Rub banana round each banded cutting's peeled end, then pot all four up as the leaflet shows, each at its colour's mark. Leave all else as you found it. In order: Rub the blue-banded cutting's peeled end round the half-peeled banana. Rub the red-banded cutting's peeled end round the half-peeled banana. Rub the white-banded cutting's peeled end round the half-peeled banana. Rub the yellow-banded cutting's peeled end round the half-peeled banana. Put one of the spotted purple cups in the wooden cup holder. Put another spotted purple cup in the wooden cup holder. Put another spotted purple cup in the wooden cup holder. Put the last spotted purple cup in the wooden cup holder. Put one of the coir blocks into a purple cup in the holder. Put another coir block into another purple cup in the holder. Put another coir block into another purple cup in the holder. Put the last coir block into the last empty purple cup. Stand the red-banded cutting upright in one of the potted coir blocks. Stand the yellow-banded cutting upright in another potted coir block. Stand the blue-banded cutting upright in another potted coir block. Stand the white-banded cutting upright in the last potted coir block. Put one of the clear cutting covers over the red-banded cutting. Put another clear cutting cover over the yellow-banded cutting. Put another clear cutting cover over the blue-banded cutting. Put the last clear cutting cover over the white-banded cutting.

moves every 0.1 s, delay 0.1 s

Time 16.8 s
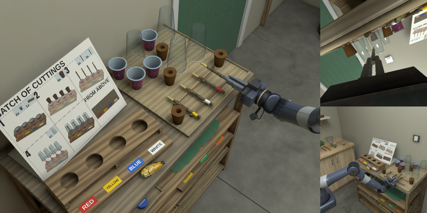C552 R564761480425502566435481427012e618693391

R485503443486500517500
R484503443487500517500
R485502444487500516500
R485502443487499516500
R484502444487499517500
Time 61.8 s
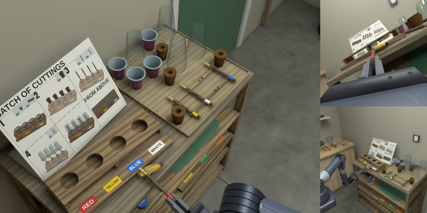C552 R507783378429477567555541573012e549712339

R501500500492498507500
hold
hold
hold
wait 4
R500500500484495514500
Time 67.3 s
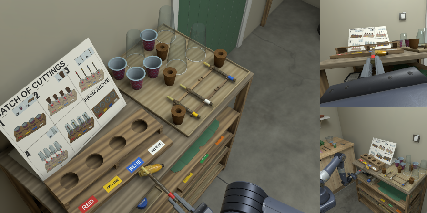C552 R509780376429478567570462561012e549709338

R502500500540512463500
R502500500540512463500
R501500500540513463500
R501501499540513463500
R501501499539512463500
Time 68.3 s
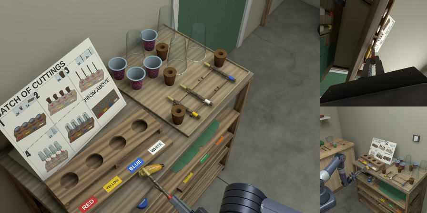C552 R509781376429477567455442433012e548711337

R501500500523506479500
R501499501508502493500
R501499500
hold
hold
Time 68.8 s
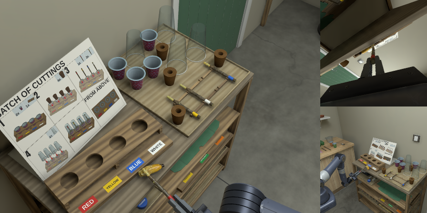C552 R509782376429477567438476425012e548711338

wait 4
R501502501
R501505502
R501504502
R501501501
hold
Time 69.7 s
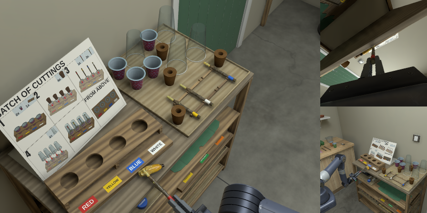C552 R509783376429477566438476425012e548713338

R501500500500501499500
hold
hold
R501500500484495514500
R501500501469490529500
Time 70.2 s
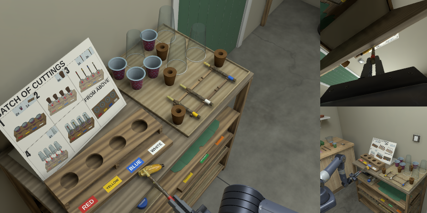C552 R509784376429477567442465427012e548713338

R501499501463489534500
R501499501463489534500
R501499500463488535500
R501500501463488535500
R501500501463489534500
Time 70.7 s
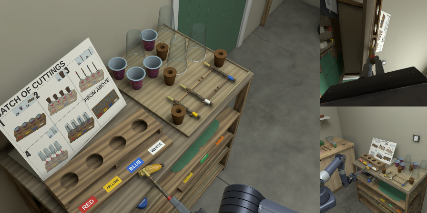C552 R509784376429477566501405468012e548713338

R501500500465490532500
R501499500478493520500
R501499500492497507500
hold
hold
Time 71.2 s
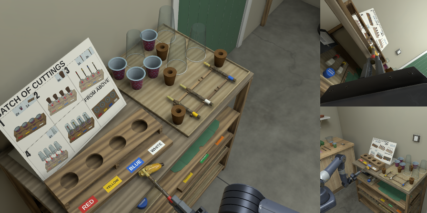C552 R509784376429477566532405502012e548713338

R501500501485496514500
R501500501469491528500
R501499500463489534500
R501499500462489535500
R501500500463489534500
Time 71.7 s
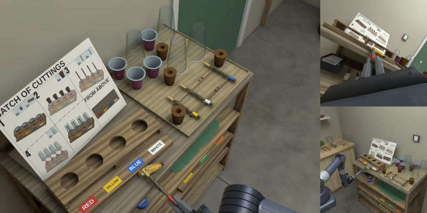C552 R509784376429477567565443550012e548713338

R501500501463488534500
R500500501463488534500
R501500500463489535500
R501500500463489534500
R501499500465489532500
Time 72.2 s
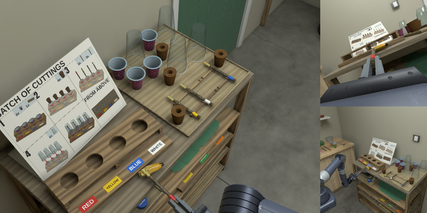C552 R509784376429477567559532574012e548713338

R501499500478493520500
R501500500492498507500
hold
hold
R500499500484495515500
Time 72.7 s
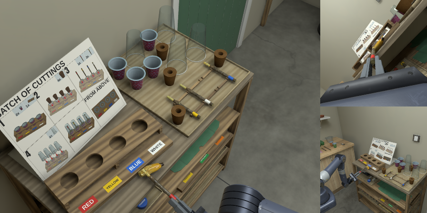C552 R509784376429477567547556568012e548713338

R500499500469490529500
R500499500463488534500
R501499500463489534500
R501499500463489535500
R501499500463489535500
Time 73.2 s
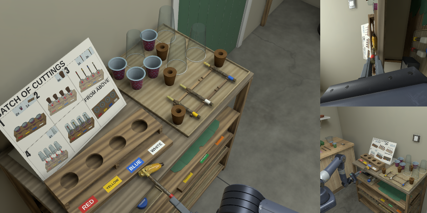C552 R509784376429478567488597520012e548713338

R501499500463488535500
R501499500464489535500
R501499501464489534500
R501499500463489535500
R501499500463489535500
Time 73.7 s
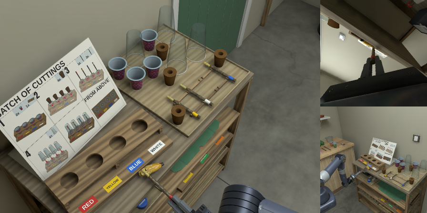C552 R509784376429477567436559452012e548713338

R501500500466489532500
R501499500479493520500
R502499500492498507500
hold
hold
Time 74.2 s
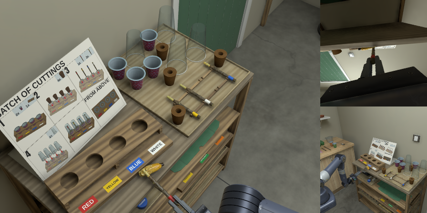C552 R509784376429477567430518431012e548713338

hold
R501498500
R501497500
R501496500
R502493499
R503490499
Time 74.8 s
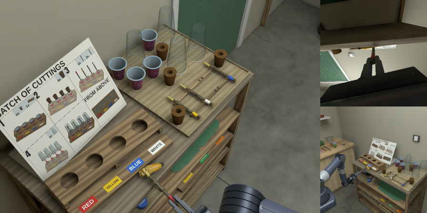C552 R509783376429478567430518431012e548711338

R503486498
R503485497
R502489498
hold
hold
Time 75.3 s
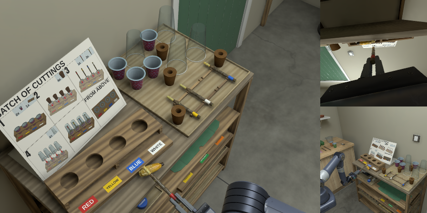C552 R510777375429478567430518431012e549706337

hold
R500486498501503497500
R499473498503507491500
R503469505514510480500
R507471514526510469500
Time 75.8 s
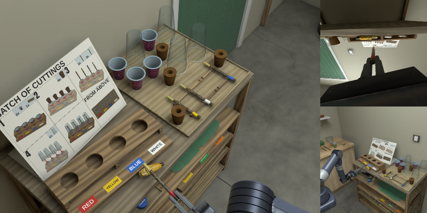C552 R510768375432482571428536441012e552694333

R510481523531509465500
R513489528533509464500
R514496531534508464500
R514499532534508464500
R515500532534508464500
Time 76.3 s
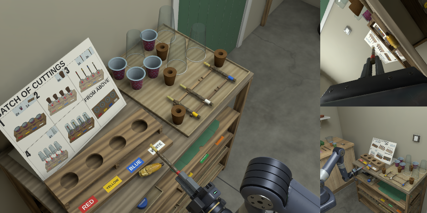C552 R516763390433483572469595494012e560689346

R515500531533508465500
R515499532533507465500
R516499533534507464500
R516499532534507464500
R516500532534506464500
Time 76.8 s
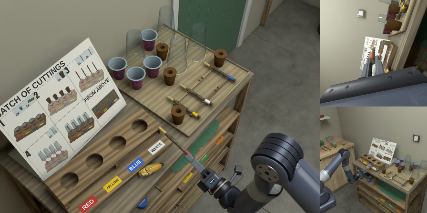C552 R524763408432483571535577553012e570689361

R516499533534506465500
R517498533534506465500
R517498533534505465500
R517497533535505464500
R517497533536505464500
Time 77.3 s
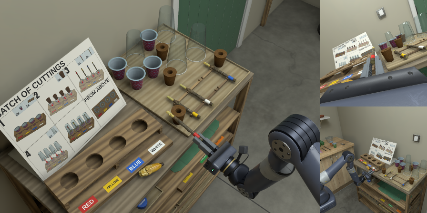C552 R532762426428485568569496572012e584689374

R517497532535504465500
R516496532534504465500
R516495532535504465500
R516495532535504465500
R516495533535503465500
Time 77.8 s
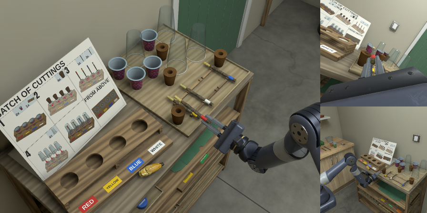C552 R541761444425490565542417536012e597687381

R515495531535502466500
R516495531535502466500
R515495531535502466500
R515495531536502465500
R514495530537502466500
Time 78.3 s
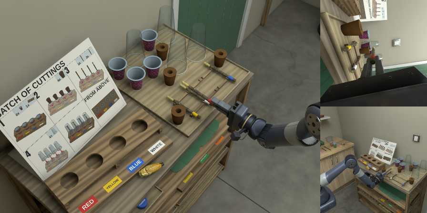C552 R549759462423497563480406471012e607687385

R513495529536501466500
R514496530536501466500
R514497530536500466500
R514503530536500466500
R513510530534500468500
